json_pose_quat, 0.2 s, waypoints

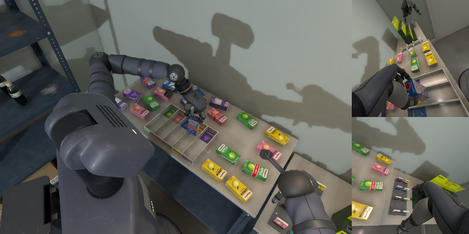R 543 -142 206, 0 0 -100, 99 11 0, 72, tips 15 -12 123, 16 105 124, 6 44 74, -10 40 66, -21 39 60. L 423 280 149, -6 -7 -100, -66 75 -1, 27, tips 15 -17 124, 15 -74 125, 6 -45 64, -10 -42 58, -22 -41 52. Camera 120 -241 877, 24 59 -77, 92 -39 -1
{"right": {"position": [0.543, -0.142, 0.206], "rotation": [0.001, -0.668, -0.744, 0.000], "gripper": 0.072, "thumb": [0.015, -0.012, 0.123], "index": [0.016, 0.105, 0.124], "middle": [0.006, 0.044, 0.074], "ring": [-0.010, 0.040, 0.066], "little": [-0.021, 0.039, 0.060]}, "left": {"position": [0.423, 0.280, 0.149], "rotation": [0.042, 0.350, -0.936, 0.021], "gripper": 0.027, "thumb": [0.015, -0.017, 0.124], "index": [0.015, -0.074, 0.125], "middle": [0.006, -0.045, 0.064], "ring": [-0.010, -0.042, 0.058], "little": [-0.022, -0.041, 0.052]}}

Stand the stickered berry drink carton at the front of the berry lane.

{"right": {"position": [0.543, -0.142, 0.207], "rotation": [0.000, -0.668, -0.744, 0.000], "index": [0.016, 0.106, 0.124], "middle": [0.006, 0.043, 0.075], "ring": [-0.011, 0.040, 0.067], "little": [-0.020, 0.038, 0.060]}, "left": {"position": [0.368, 0.296, 0.146], "rotation": [0.061, 0.262, -0.963, 0.017], "gripper": 0.013, "thumb": [0.015, -0.025, 0.123], "index": [0.016, -0.067, 0.125], "ring": [-0.011, -0.042, 0.057], "little": [-0.021, -0.040, 0.053]}}
